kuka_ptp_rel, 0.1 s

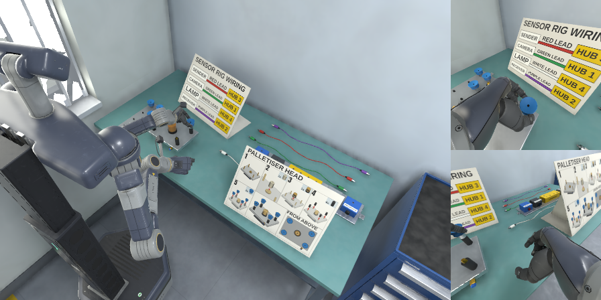R joints -54 -37 27 131 -27 -67 117, 380 -221 113, 56 33 -76, 48 -88 -3, 32, tips 15 14 124, 16 79 125, 6 43 74, -10 40 66, -21 39 60. L joints -45 38 4 69 -37 -71 97, 585 -122 138, 40 -45 -80, -74 -68 1, 20, tips 13 -22 124, 15 -70 125, 6 -45 63, -10 -43 56, -22 -42 51. Torso joints 660. Base. Camera -296 -754 1176, 59 29 -76, 48 -88 4

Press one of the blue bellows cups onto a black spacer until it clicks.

R: PTP_REL {A1 0.02, A2 -0.04, A3 0.01, A4 -0.01, A5 0.02, A6 0.05, A7 0.02}
R: GRIP(31.8)
L: GRIP(5.0)
L: SET_thumb({thumb_x 0.1, thumb_y 1.3, thumb_z 0.1})
L: SET_index({index_x -0.3, index_y -1.0, index_z 0.0})
